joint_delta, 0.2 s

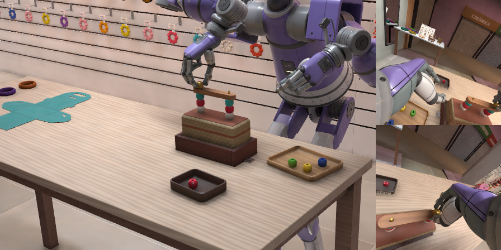R joints 146 11 -97 93 79 -103 114, 540 9 204, 0 0 -100, 80 -60 0, 16, tips 15 32 124, 23 63 125, 6 63 125, -10 43 56. L joints 47 56 16 125 73 -70 69, 513 261 226, 30 -76 -57, -93 -37 0, 22, tips 15 -21 124, 15 -73 125, 6 -43 74, -10 -40 66. Torso joints 326. Base. Camera 1856 1078 736, -71 -61 -36, -63 77 -5

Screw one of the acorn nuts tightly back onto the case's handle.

R498513504518490516472502t500499500i500502500m500501500r500500500 L499499500500500500500500t500500500i500501500m500500500r500500500 B500500500
